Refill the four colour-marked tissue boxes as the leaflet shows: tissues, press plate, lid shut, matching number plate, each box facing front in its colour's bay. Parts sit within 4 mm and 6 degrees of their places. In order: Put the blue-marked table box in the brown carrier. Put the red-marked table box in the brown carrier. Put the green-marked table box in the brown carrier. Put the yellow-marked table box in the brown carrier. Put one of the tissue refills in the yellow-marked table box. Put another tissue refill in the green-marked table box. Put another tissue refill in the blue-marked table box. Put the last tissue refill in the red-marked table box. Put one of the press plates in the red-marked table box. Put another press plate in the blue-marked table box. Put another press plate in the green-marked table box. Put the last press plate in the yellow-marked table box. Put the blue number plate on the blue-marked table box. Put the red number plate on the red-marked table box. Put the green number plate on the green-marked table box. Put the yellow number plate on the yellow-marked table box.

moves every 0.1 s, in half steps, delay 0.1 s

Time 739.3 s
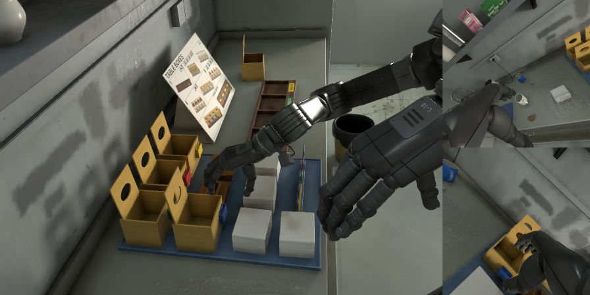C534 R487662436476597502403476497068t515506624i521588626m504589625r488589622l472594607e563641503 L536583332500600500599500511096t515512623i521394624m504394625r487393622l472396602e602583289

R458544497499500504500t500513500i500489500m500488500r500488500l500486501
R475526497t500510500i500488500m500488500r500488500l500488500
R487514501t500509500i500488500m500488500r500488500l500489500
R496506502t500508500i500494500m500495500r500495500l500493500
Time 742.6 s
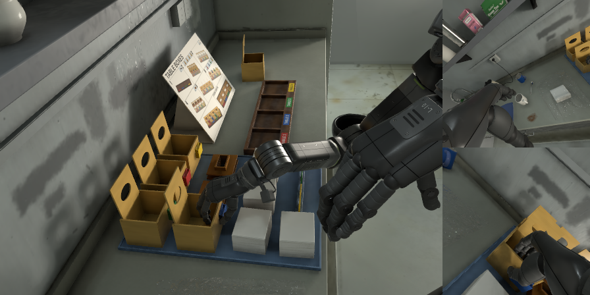C534 R478682435474597502403475496019t515530625i521563626m504564626r488564622l472566609e576665479 L536583332500600500599500511096t515512623i521394624m504394625r487393622l472396602e602583289

Rt500505500i500494500m500495500r500494500l500495500
Rt500505500i500494500m500495500r500495500l500495500
Rt500505500i500493500m500494500r500494500l500495500
Ri500494500m500494500r500494500l500495500
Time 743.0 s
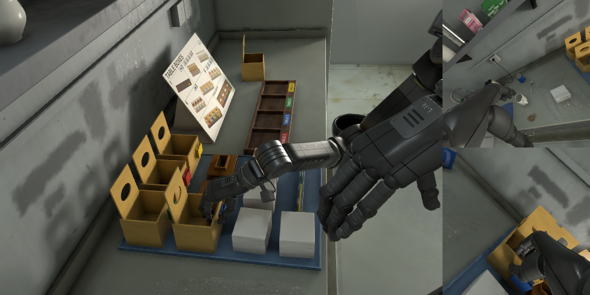C534 R478682435474597502403475497007t515535625i521556626m504557626r488557622l472560609e576665479 L536583332500600500599500511096t515512623i521394624m504394625r487393622l472396602e602583289

Rt500500499i500498499m500494500r500494500l500495500
Rt500506498i500494498m500500499r500493500l500492500
Rt501513496i499492497m500500498
Rt501518494i499489496m500499498
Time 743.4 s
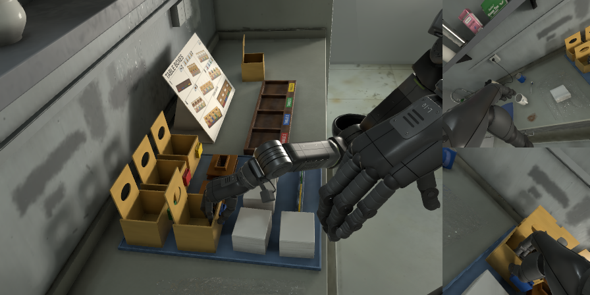C534 R478682435475597502403475497003t515536624i522554626m504553625r487549622l472552610e576665479 L536583332500600500599500511096t515512623i521394624m504394625r487393622l472396602e602583289

Ri499488496r501497498l501498500
R502494501r501496498e493494507
R502480501e484486518
R500474503500500500500r500497498e482482519
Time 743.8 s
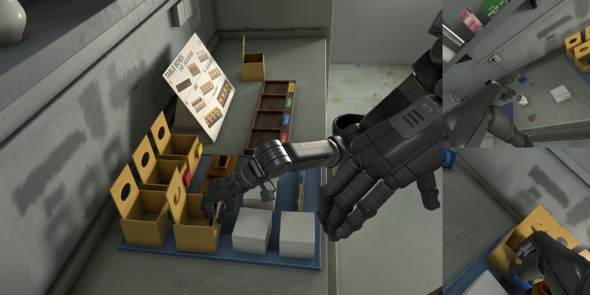C534 R479681435475597502403475497001t515537624i522553626m504552624r488549622l472549610e576664480 L536583332500600500599500511096t515512623i521394624m504394625r487393622l472396602e602583289

R500478503e487488511
R503486502
hold
R502498501
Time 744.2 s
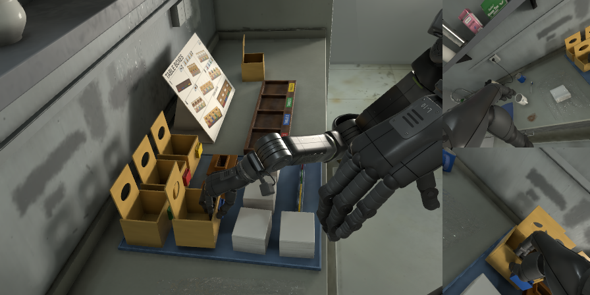C534 R479677435475597502403475496001t515537624i522553626m504552624r487549622l472549610e573662482 L536583332500600500599500511096t515512623i521394624m504394625r487393622l472396602e602583289

hold
hold
hold
R508484513
R516468529
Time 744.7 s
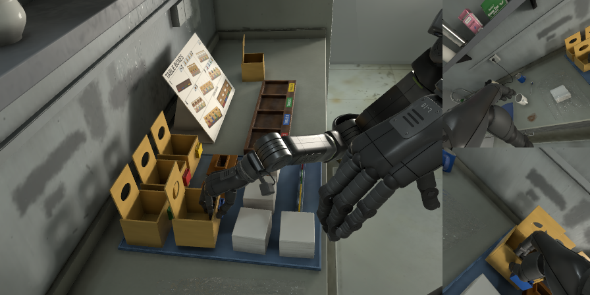C534 R479677435475597502403475496001t515537624i522553626m504552624r487549622l472549610e573662482 L536582332500600500599500511096t515512623i521394624m504394625r487393622l472396602e602583289

R526458553500500503500
R535454574500502503500
R540458588502502501500
R543464595502502501500
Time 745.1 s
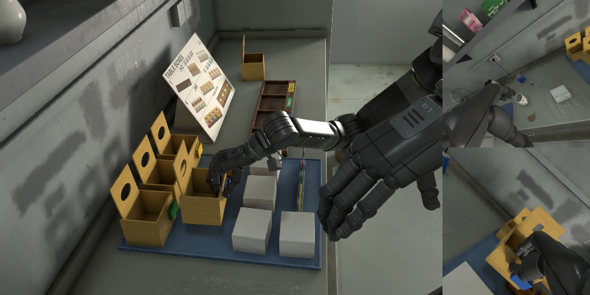C534 R484667448474596502404474497001t515537624i522553626m504552624r487549622l472549610e576662490 L536582332500600500599500511096t515512623i521394624m504394625r487393622l472396602e602583289

R542472596
R544476600502502501500
R544482600e551484581
R544488600503500502500e557480582
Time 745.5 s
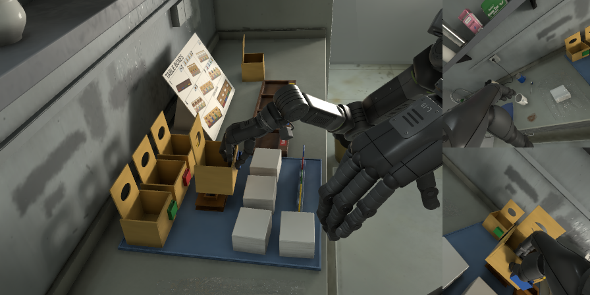C534 R493661469473596503404473498001t515537624i522553626m504552624r487549622l472549610e584661506 L536582332500600500599500511096t515512623i521394624m504394625r487393622l472396602e602583289

R543492602
R544496600502502501500
R544496600
R542502599502502501500
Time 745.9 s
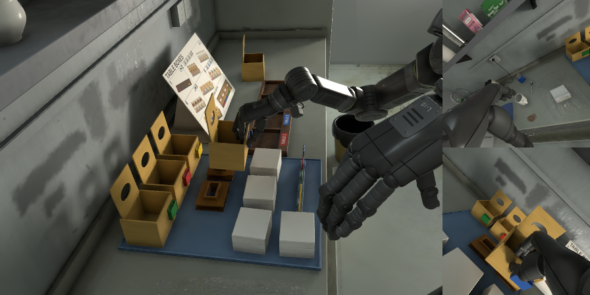C534 R502659491472596505404472498001t515537624i522553626m504552624r487549622l472549610e598657524 L536582333500600500599500511096t515512623i521394624m504394625r487393622l472396602e602583289

R542504599
R542508599502502501500
R542510599
R542512599503502502500
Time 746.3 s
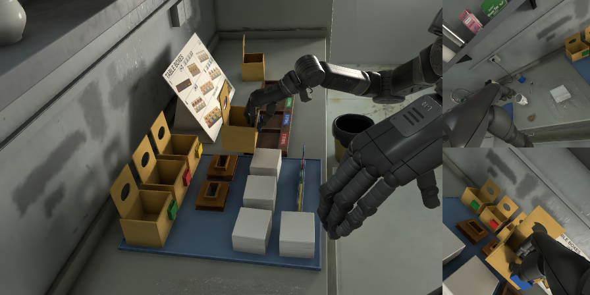C534 R511660513471596506404471499001t515537624i522553626m504552624r487549622l472549610e615651535 L536582333500600500599500511096t515512623i521394624m504394625r487393622l472396602e602583289

R543514597
R542518596502502501500
R542520596502502501500
R542522596502502501500
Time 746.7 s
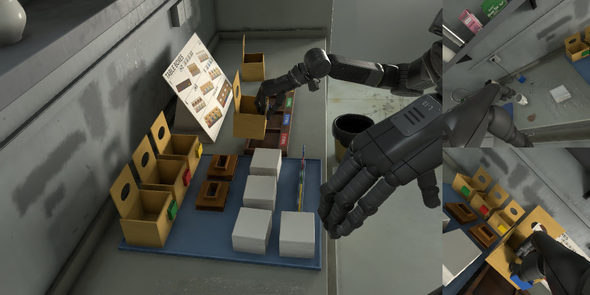C534 R520663535470595507405470500001t515537624i522553626m504552624r487549622l472549610e630648539 L536582333500600500599500511096t515512623i521394624m504394625r487393622l472396602e602583289

R542524596502502501500
R542526596503502502500
R541528594
R540530588502502501500
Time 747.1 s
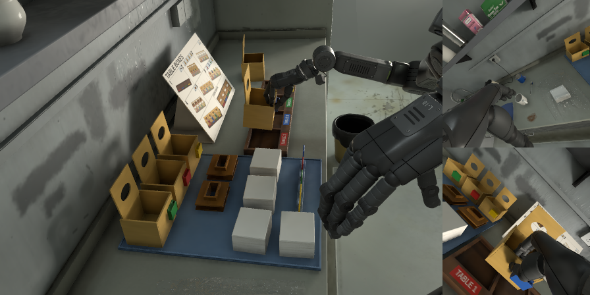C534 R529669557469595508405469501001t515537624i522553626m504552624r487549622l472549610e640647538 L536582333500600500599500511096t515512623i521394624m504394625r487393622l472396602e602583289

R533526571502502501500
R524520549
R515512530
R508508516502502501500
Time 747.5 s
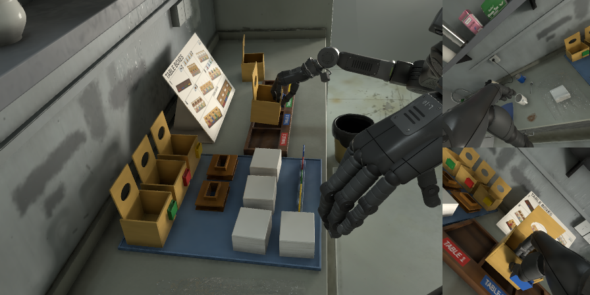C534 R535673571468594508405468501001t515537624i522553626m504552624r487549622l472549610e643646538 L536582333500600500599500511096t515512623i521394624m504394625r487393622l472396602e602583289

hold
hold
hold
hold
hold
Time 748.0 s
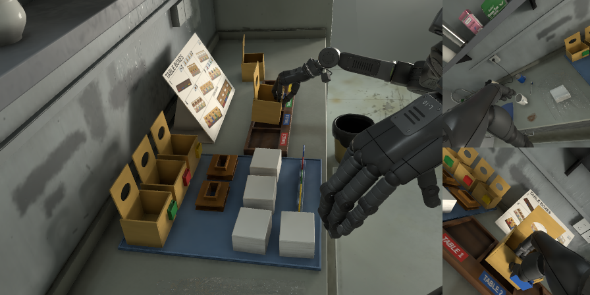C534 R536674573468594509405468502001t515537624i522553626m504552624r487549622l472549610e643647537 L536582333500600500599500511096t515512623i521394624m504394625r487393622l472396602e602583289

R496500495
hold
R498500496t502516494i498488495m500498499r501497499
hold
hold
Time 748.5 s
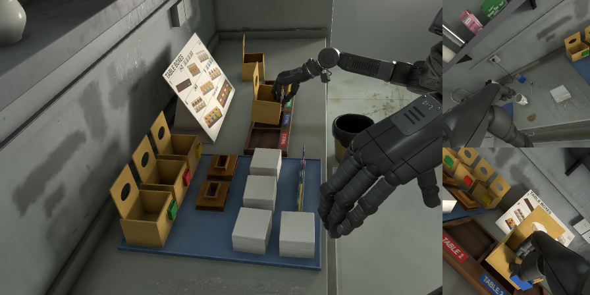C534 R535674572468594509405468502001t515537624i522553626m504552624r487549622l472549610e643647537 L536582333500600500599500511096t515512623i521394624m504394625r487393622l472396602e602583289

hold
hold
hold
R503506500505498503500
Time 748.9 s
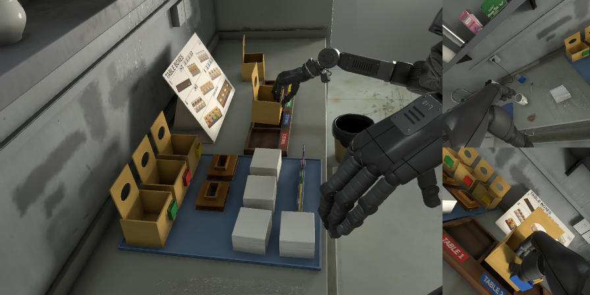C534 R535674572468594509405468502001t516537624i521553626m504552624r487548622l472549610e643647537 L536582333500600500599500511096t515512623i521394624m504394625r487393622l472396602e602583289

R507514500507496507500
R506518499
R502516497500498503500
R504510491
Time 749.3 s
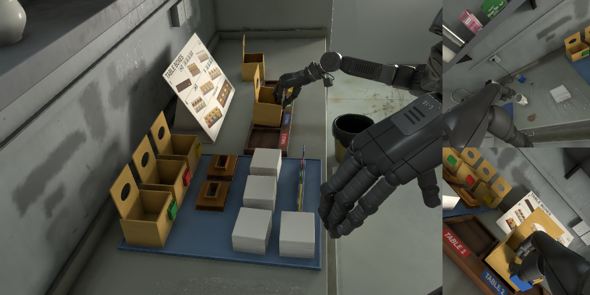C534 R536677572465593511406465499001t516537624i521553626m504552624r487548622l472549610e644649535 L536582333500600500599500511096t515512623i521394624m504394625r487393622l472396602e602583289

R508506489
R506508495494500501500
R502514504490498503500
R498516506493498500500
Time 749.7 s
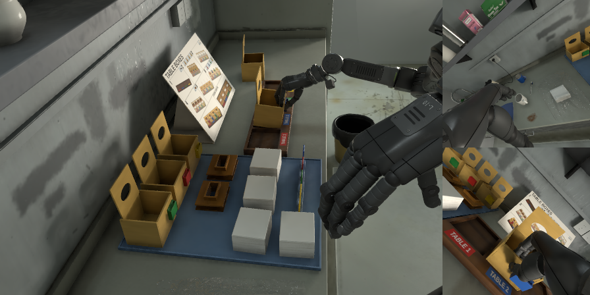C534 R537679571464593508407464500001t516537624i521553626m504552624r487548622l472549610e645650534 L536582333500600500599500511096t515512623i521394624m504394625r487393622l472396602e602583289

R495514504496500495500
R490506503498500489500t500516495
R486502502497500483500
R489500502498500486500
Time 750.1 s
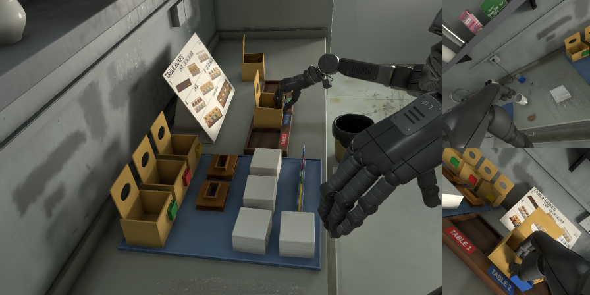C534 R536681573469595505405469500001t515537624i521553626m504552624r487548622l472549610e643649536 L536582333500600500599500511096t515512623i521394624m504394625r487393622l472396602e602583289

R493500500499500492500
hold
hold
hold
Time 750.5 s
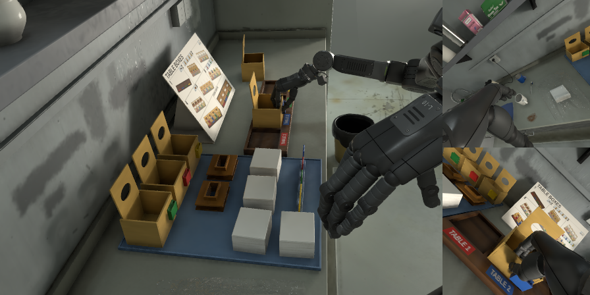C534 R535681573475597504403475500001t515537625i521553626m504552624r487548622l472549610e640645539 L536582333500600500599500511096t515512623i521394624m504394625r487393622l472396602e602583289

R498502499t500508498i499494498m500499500r501498499
Rt501500500i500499500m500499500r500499500
Rt500499500i500501500m500501500r500501500l500501500
Rt500499500i500501500m500502500r500502500l500502500
R500502497t500499500i500502500m500503500r500503500l500503500
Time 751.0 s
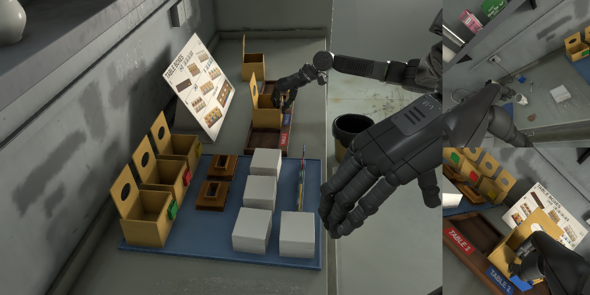C534 R535681573475597504403475500004t516535625i521555627m504552624r487549622l473549610e639645539 L536582333500600500599500511096t515512623i521394624m504394625r487393622l472396602e602583289

Rt500499499i500507501m500504500r500504500l500504500
Rt500494499i500514499m500509501r500510500l500510500
Rt500491499i500517497m500511501r500516500l500515500
Rt500494500i500513498r500511500l500511500
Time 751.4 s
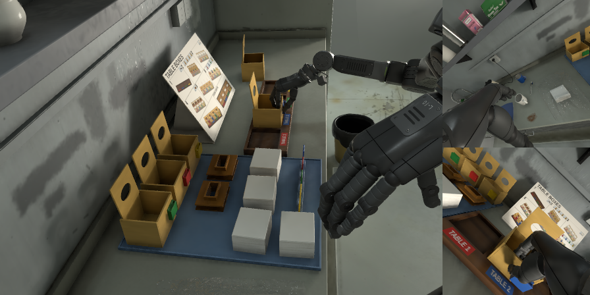C534 R535681573475597504403475500012t515531625i521559628m504558624r487555622l472555610e639645539 L536582333500600500599500511096t515512623i521394624m504394625r487393622l472396602e602583289

Rt500499500i500503499r500507500l500507500
Ri500497500l500504500
Ri500496500r500501500
hold
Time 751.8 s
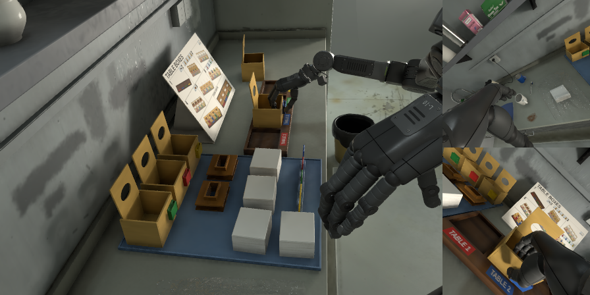C534 R535681573475597504403475500026t515526624i521568625m504566625r487567622l472568610e640645539 L536582333500600500599500511096t515512623i521394624m504394625r487393622l472396602e602583289

hold
R498480499
R498460496
R494450491
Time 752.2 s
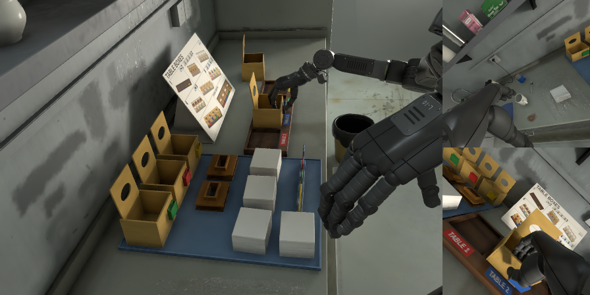C534 R535678573475597504403475500025t515527624i521566625m504566625r487567622l472569610e640645539 L536582333500600500599500511096t515512623i521394624m504394625r487393622l472396602e602583289

R488456479
R468466455
R451476431
R439482420
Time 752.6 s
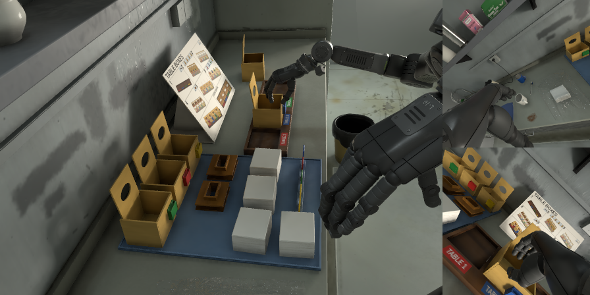C534 R530669566475597504403475500025t515527624i521566625m504566625r487567622l472569610e639642541 L536582333500600500599500511096t515512623i521394624m504394625r487393622l472396602e602583289

R434488413
R431490411500498500500
R431492414
R430496415
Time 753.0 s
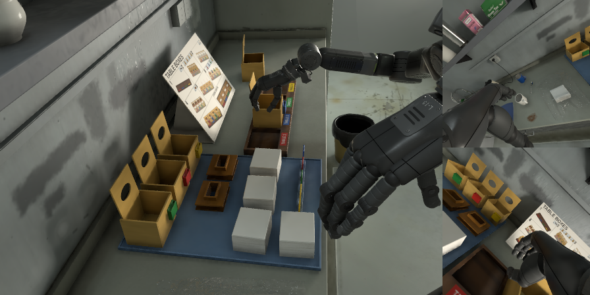C534 R516667547475597504403475500025t515527624i521566625m504566625r487567622l472569610e630639544 L536582333500600500599500511096t515512623i521394624m504394625r487393622l472396602e602583289

R427498416497498500500
R429500417
R428502419
R425506419
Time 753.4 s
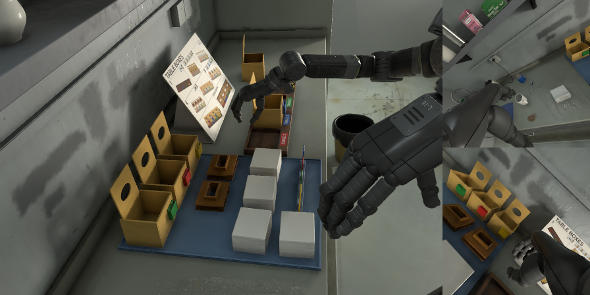C534 R501666529476597503403476499025t515527624i521566625m504566625r487567622l472569610e614637544 L536582333500600500599500511096t515512623i521394624m504394625r487393622l472396602e602583289

R423506418499498502500
R425506419
R425506419
R426508422
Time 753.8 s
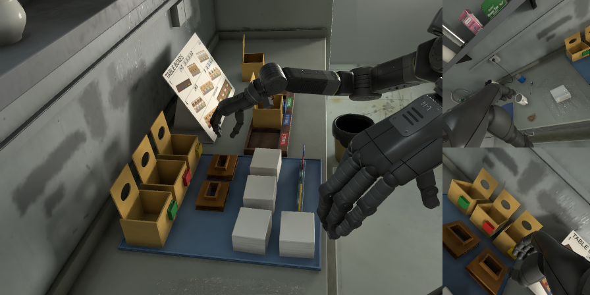C534 R484667511476597502403476499025t515527624i521566625m504566625r487567622l472569610e595645533 L536582333500600500599500511096t515512623i521394624m504394625r487393622l472396602e602583289

R424508421499498502500
R424508424
R424510424500498503500
R426510425
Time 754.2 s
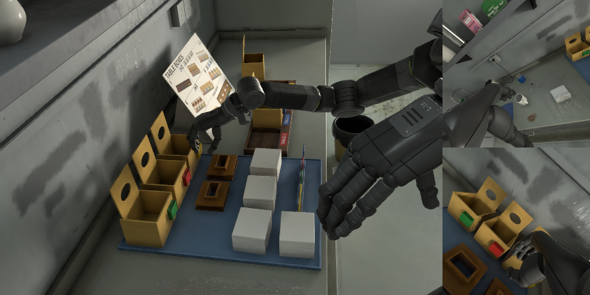C534 R467669494476597502403476498025t515527624i521566625m504566625r487567622l472569610e578648517 L536582333500600500599500511096t515512623i521394624m504394625r487393622l472396602e602583289

R429508427
R443506439500498500500
R460506456
R476506475
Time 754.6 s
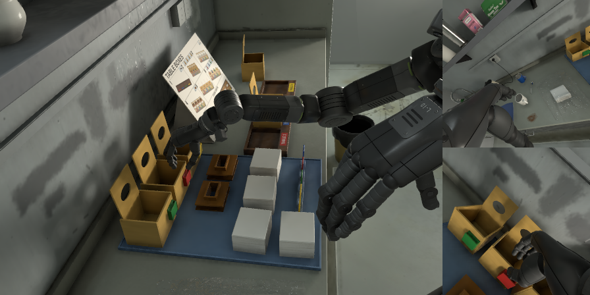C534 R453670479476597502403476496025t515527624i521566625m504566625r487567622l472569610e564645501 L536583332500600500599500511096t515512623i521394624m504394625r487393622l472396602e602583289

R488504489
R497502498
R500502500
hold
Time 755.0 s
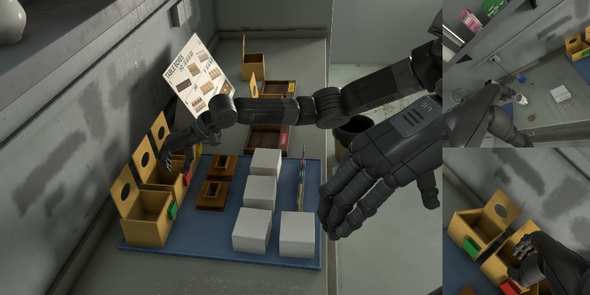C534 R450670476475597502403475496025t515527624i521566625m504566625r487567622l472569610e561643496 L536582333500600500599500511096t515512623i521394624m504394625r487393622l472396602e602583289

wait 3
R505502503
R507502505
hold
hold
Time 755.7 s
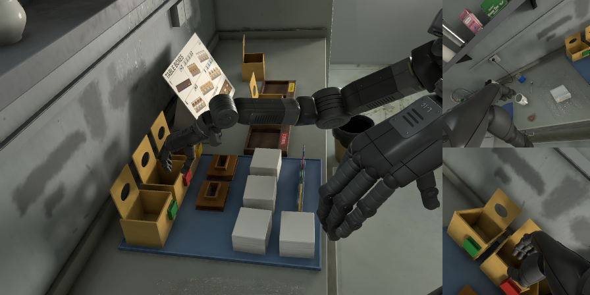C534 R451671477475597502403475496025t515527624i521566625m504566625r487567622l472569610e561643497 L536582332500600500599500511096t515512623i521394624m504394625r487393622l472396602e602583289

hold
R503520502
R505538503499500502500
R505546503
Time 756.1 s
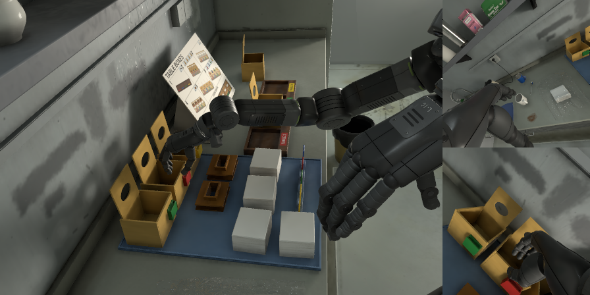C534 R451673477475597502403475496025t515527624i521566625m504566625r487567622l472569610e562644497 L536582332500600500599500511096t515512623i521394624m504394625r487393622l472396602e602583289

R503542502
R503534502
R502520501
R502508501
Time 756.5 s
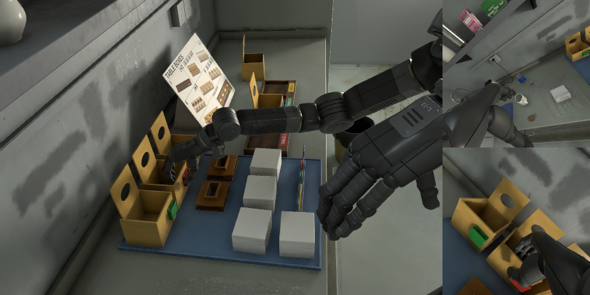C534 R452681478475597501403475496025t515527624i521566625m504566625r487567622l472569610e563647496 L536582333500600500599500511096t515512623i521394624m504394625r487393622l472396602e602583289

hold
Rt500503500i500498500m500498500r500496500l500497500
Rt500505500i500496500m500496500r500494500l500494500
Ri500496500m500496500r500494500
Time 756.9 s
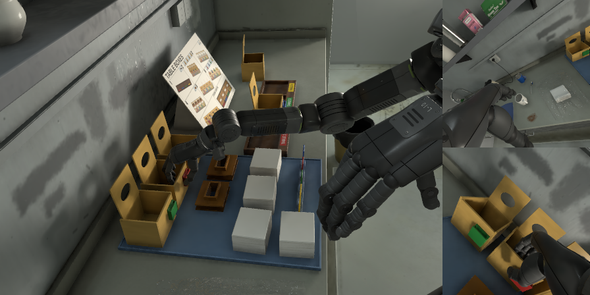C534 R452682477475597501403475496022t515528624i521565625m504565625r487565622l472567610e564647496 L536582332500600500599500511096t515512623i521394624m504394625r487393622l472396602e602583289

Rt499504500i500495500m500496500r500494500l500494500
Rt499504500i500495500m500496500r500494500l500494500
Rt500504500i500495500m500496500r500494499l500494500
Rt500505500i500495500m500495500r500494499l500494500
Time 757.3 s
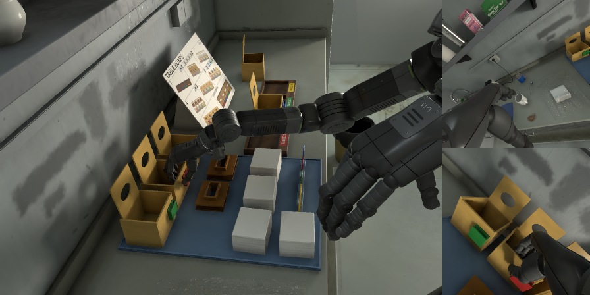C534 R452682477475597501403475496011t515534624i521559625m504559625r487557622l472559610e564647496 L536582332500600500599500511096t515512623i521394624m504394625r487393622l472396602e602583289

Rt500505500i500495500m500495500r500495500l500495500
Rt500505500i500495500m500495500
Rt500500499i500500499m500495500
Rt500505498i500496498m500500499r500498500l501498500
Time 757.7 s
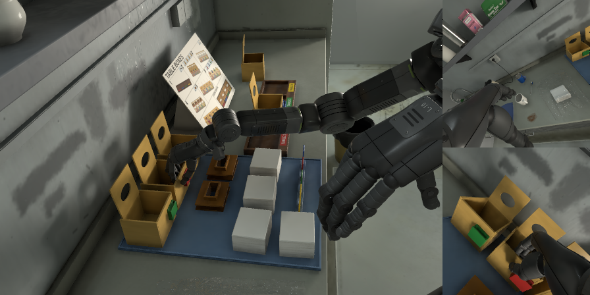C534 R452682477475597501403475496003t515537625i521556626m504553625r487551622l472553610e564647496 L536582332500600500599500511096t515512623i521394624m504394625r487393622l472396602e602583289

Rt501511496i500493497m500500499
Rt502517494i499490497m500499498
Rm501497499
Rt501515495r501497499
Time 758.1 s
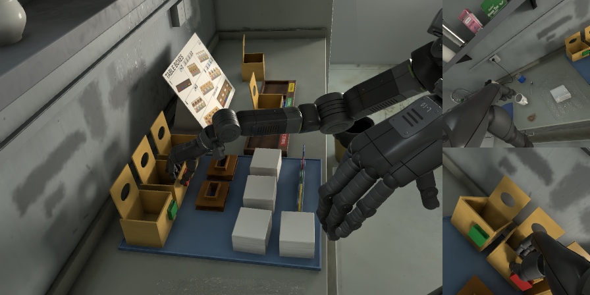C534 R451682478475597501403475497001t515539624i521556626m504553624r487550622l473552610e564647496 L536582333500600500599500511096t515512623i521394624m504394625r487393622l472396602e602583289

R502488501
R502474501i500490496m500497498
R502474501
R502482501
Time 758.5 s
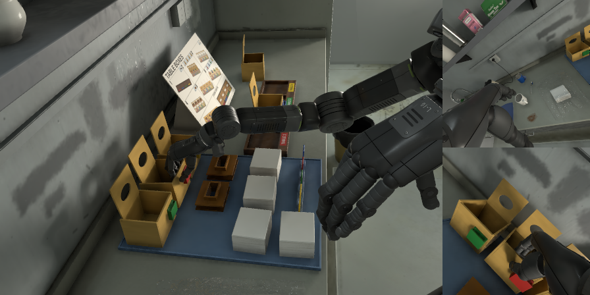C534 R451679477475597501403475496001t516539624i521556626m504553625r488550622l473552610e563646496 L536582333500600500599500511096t515512623i521394624m504394625r487393622l472396602e602583289

R502490501
hold
hold
R503480500
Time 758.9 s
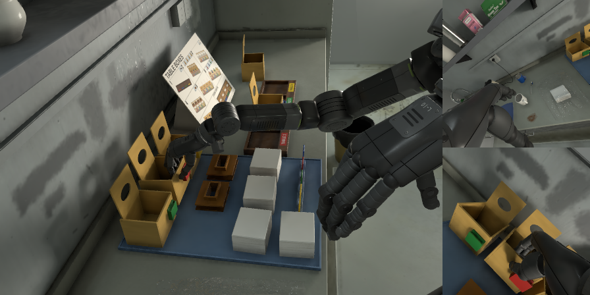C534 R451677477475597501403475496001t516539624i521556626m504553625r488550622l473552610e563646496 L536582333500600500599500511096t515512623i521394624m504394625r487393622l472396602e602583289

R506456499
R514432498
R528418495
R547416499500500503500
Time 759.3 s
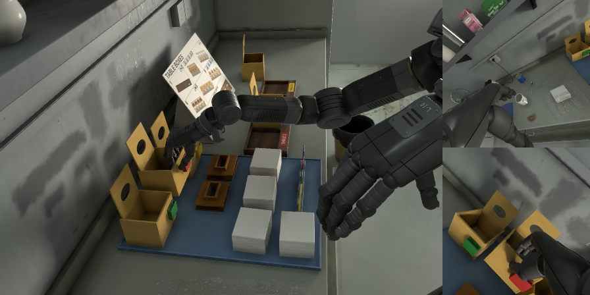C534 R453666477475597501403475497001t516539624i521556626m504553625r488550622l473552610e563644498 L536582333500600500599500511096t515512623i521394624m504394625r487393622l472396602e602583289

R569426507502500504500
R584448521504500505500
R592468534504500505500t499514495r500497498
R595486546502500504500e570512575
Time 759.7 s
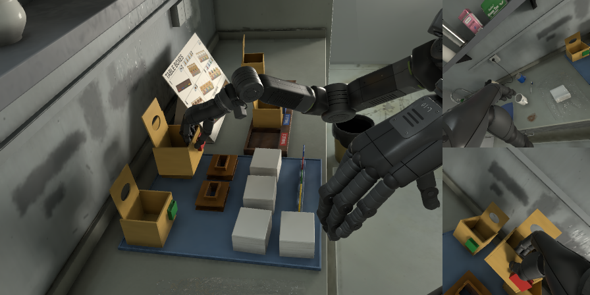C534 R468651480471596503404471496001t516539624i521556626m504553624r488550622l473552610e569646508 L536582332500600500599500511096t515512623i521394624m504394625r487393622l472396602e602583289

R591498555502500504500
R588508563502500504500
R584516568502500504500
R579520572502500504500
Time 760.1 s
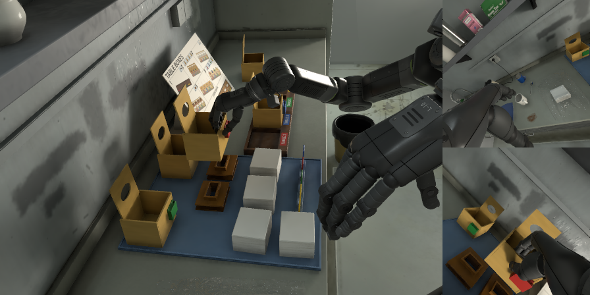C534 R487651493468594505405468496001t516539624i521556626m504553624r487550622l473552610e585648524 L536582333500600500599500511096t515512623i521394624m504394625r487393622l472396602e602583289

R578522573502500504500
R574524575504500505500
R570526575504500505500
R568528573504500505500
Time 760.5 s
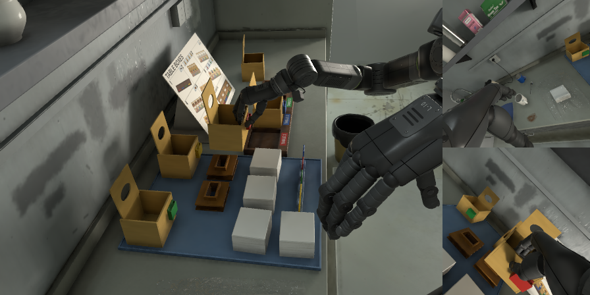C534 R503656509464593507407464495001t516539624i521556626m504553624r487550622l473552610e608645538 L536582333500600500599500511096t515512623i521394624m504394625r487393622l472396602e602583289

R568532573502500504500e602498509
R565536574502500504500t499513495r501496498e597508496
R562540574504502505500e594506489
R562544571505502506500e588502484
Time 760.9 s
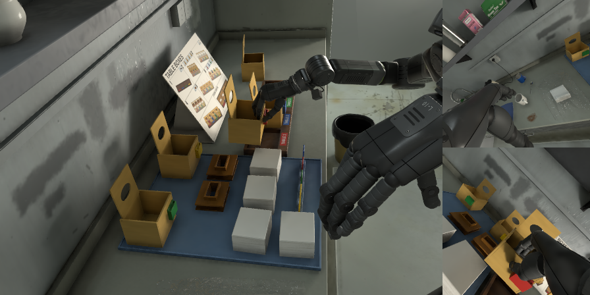C534 R517663525460591508408461495001t516539624i521556626m504553624r487550622l473552610e631643541 L536582333500600500599500511096t515512623i521394624m504394625r487393622l472396602e602583289

R559546565504500505500e578498484
R548544549504500505500e561496487
R535534530e540496489
R521524515502502501500e525496493
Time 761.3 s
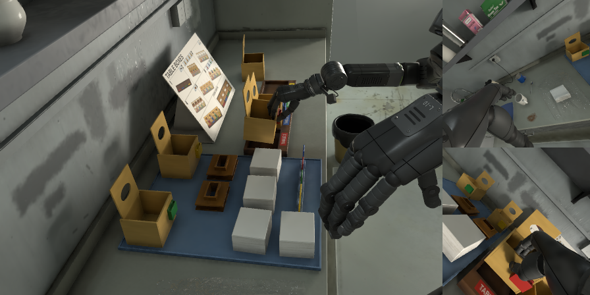C534 R529672538457589510410457494001t516539624i521556626m504553624r487549622l473552610e648643538 L536582333500600500599500511096t515512623i521394624m504394625r487393622l472396602e602583289

R508516506502502501500e512498497
R502508501502500501500e504500498
hold
hold
